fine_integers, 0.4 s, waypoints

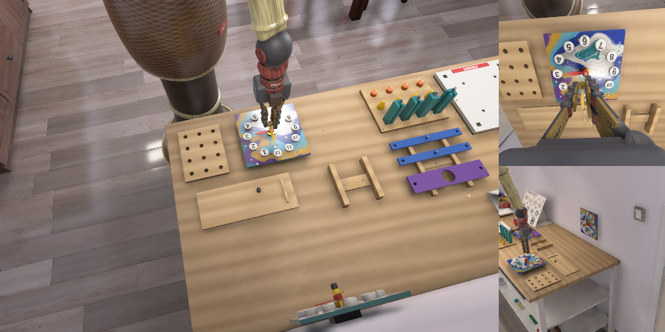R 472 -287 118, 0 -1 -100, 85 53 0, 13. Base. Camera 617 -806 884, -18 41 -89, 94 34 -3
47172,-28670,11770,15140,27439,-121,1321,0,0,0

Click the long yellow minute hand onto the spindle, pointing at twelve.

47361,-27140,9789,14944,27638,-24,726,-14,-9,4
